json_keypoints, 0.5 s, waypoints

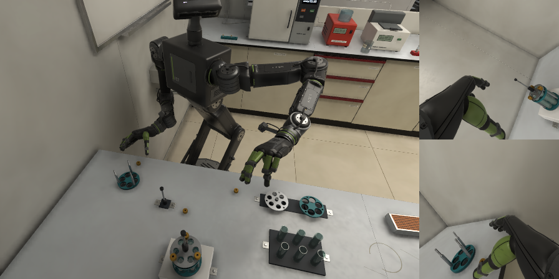R 412 -7 58, 79 48 -37, 56 -81 16, 96, tips 15 -12 123, 21 106 124, 4 106 125, -13 107 122, -28 104 102. L 350 579 308, 71 26 -66, -71 24 -66, 96, tips 15 12 123, 24 -105 124, 6 -106 125, -10 -40 67, -22 -39 60. Base. Camera 726 740 824, -54 -49 -69, -68 73 1
{"right": {"points": [316.6, -64.0, 102.7, 379.4, 40.6, 48.9, 444.6, -53.6, 67.1], "thumb": [15.0, -12.0, 123.1], "index": [21.1, 105.7, 124.2], "middle": [4.0, 106.3, 125.3], "ring": [-12.5, 106.7, 121.6], "little": [-28.1, 104.4, 102.2]}, "left": {"points": [265.6, 547.7, 386.9, 309.4, 592.8, 269.4, 391.4, 564.9, 346.5], "thumb": [15.1, 12.3, 123.0], "index": [23.9, -105.4, 124.4], "middle": [5.9, -106.2, 125.3], "ring": [-10.1, -40.4, 66.6], "little": [-21.7, -38.9, 60.1]}, "base": [0.0, 0.0, 0.000]}

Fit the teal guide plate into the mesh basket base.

{"right": {"points": [316.4, -63.9, 102.8, 379.2, 40.7, 49.1, 444.4, -53.5, 67.2], "ring": [-12.6, 106.7, 121.6]}, "left": {"points": [222.6, 623.1, 349.7, 235.5, 638.7, 218.0, 320.8, 683.4, 282.7], "thumb": [15.0, 12.0, 123.1], "index": [23.6, -105.5, 124.3], "middle": [5.5, -106.2, 125.3], "ring": [-10.2, -39.7, 66.7], "little": [-21.2, -39.2, 59.9]}, "base": [-0.1, 0.1, 0.000]}
